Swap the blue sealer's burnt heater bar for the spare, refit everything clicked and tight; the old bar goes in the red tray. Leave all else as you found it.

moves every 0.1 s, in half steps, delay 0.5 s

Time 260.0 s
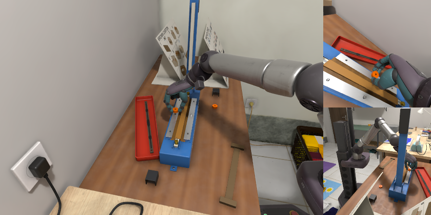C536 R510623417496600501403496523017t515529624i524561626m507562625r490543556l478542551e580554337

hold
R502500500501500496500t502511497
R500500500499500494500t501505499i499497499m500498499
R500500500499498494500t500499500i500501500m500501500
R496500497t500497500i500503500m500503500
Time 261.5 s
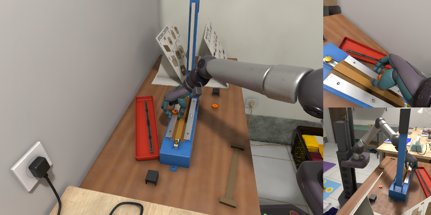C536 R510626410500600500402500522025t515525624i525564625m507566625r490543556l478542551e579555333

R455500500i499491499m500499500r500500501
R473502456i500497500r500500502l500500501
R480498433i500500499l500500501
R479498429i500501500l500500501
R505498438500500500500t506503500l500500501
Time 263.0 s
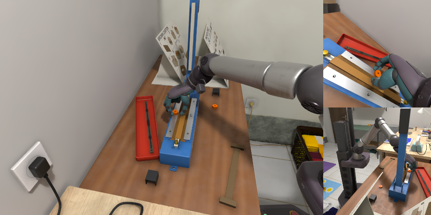C536 R512626416500600500402500521028t516528625i524569626m508573627r490541566l478539559e580554336

R479496429i500502501
R506498436
R544498457t506507499e537472462
R552498504t502503499
R531498542
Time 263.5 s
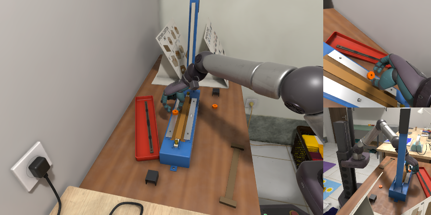C536 R508626420500600501403500522024t512526625i523565625m506566625r490541566l478539559e576558341

R522500567t499500500i500500499
R528500578m499496499
R500502565
R463500546i499493499m499493498e459536535
R455500500i499491499m500499500
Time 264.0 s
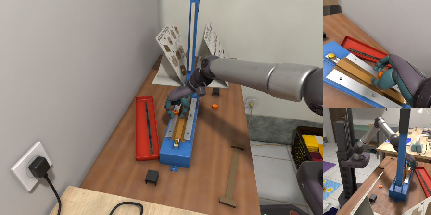C536 R512626411500600500402499522025t516528624i523567626m507568626r490541566l478539559e581553333

R473500458i500497500
R480500433i500499500
R479498429t502500500i500501500m500501500
R506500436
R544498457t507507499e537472462
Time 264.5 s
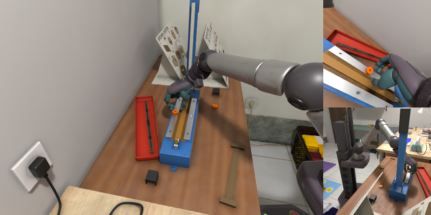C536 R510626423500600500402500522024t515528624i524567625m506565625r490541566l478539559e577556342

R552498504t502504499
R531498542t500501500
R522500567
R530500579
R500500565m499493498
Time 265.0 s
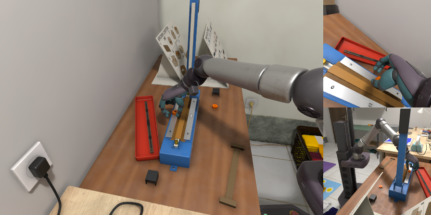C536 R507626411500600500402500522025t514526624i524566625m506566625r490541566l478539559e578556335

R463500546i498493499m499493499e461536535
R455502500i498490499m500499500e471526503
R473502458i499497500e495504471
R480498433i500499500e509492453
R479496429i500501500e511492451
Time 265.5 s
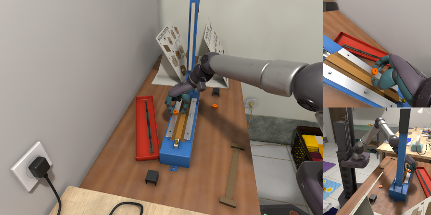C536 R514626419500600500402500522029t515528624i526575626m506569625r490541566l478539559e579554338

R506498436t506502500e525482454
R543498457t506507499e539470465
R552498504e525480496
R531498542t500501500e497500528
R522500567
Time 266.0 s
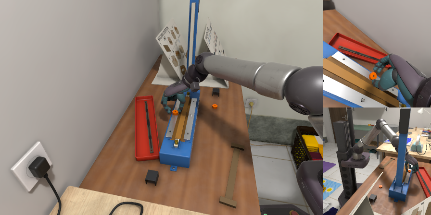C536 R508626417500600501403500523028t510523625i523565625m506566625r490541566l478539559e576557339

R528502578
R502502565t499500500m498493498
R462502550m499494499
R448500527i499491498m500499500
R461500511i500498499
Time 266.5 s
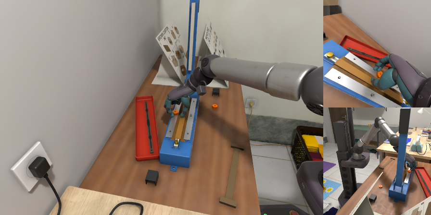C536 R512626413499600500402499521026t516528624i523566625m508571626r490541566l478539559e581554334

hold
hold
Ri500501501
hold
R507500485e501498484
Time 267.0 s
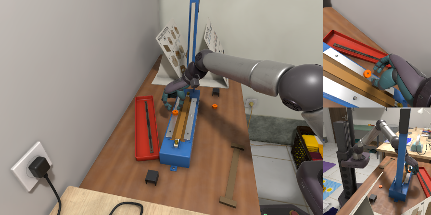C536 R508626424500600500402500522023t515527624i524565625m506566625r490541566l478539559e575558344

R514498460e513488464
R506498436e518484448
R483498428
R490498431t505500500
R527500442t508505500
R553498479t506507499
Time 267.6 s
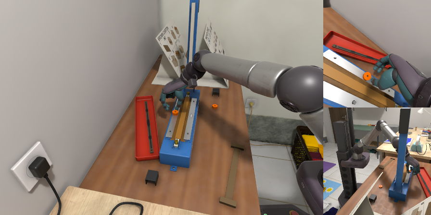C536 R507626423500600500402500522024t515528624i524567626m506566625r490541566l478539559e574559344

R542498524t501502500e508492512
R524498557
R527500576
R519500575t499500500
R479500559m499492498
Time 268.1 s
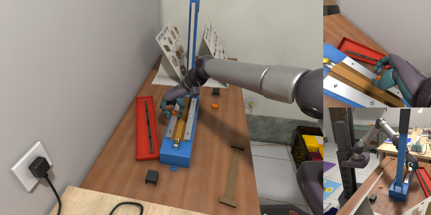C536 R509626411500600501402500522025t515526624i524566626m506566625r490541566l478539559e579555334

R455502524i498490498
R464500477m500499500e484514485
R478500441i500499499m500501500
R477498429i500501500
R488498433
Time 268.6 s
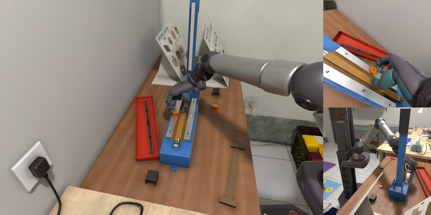C536 R514626421500600500402500522028t516528624i525574627m506567625r490541566l478539559e579555339

R527500442t508504500
R549500477t508508499
R542498524t502502500e508492512
R524498557t499500500e483510536
R529500575
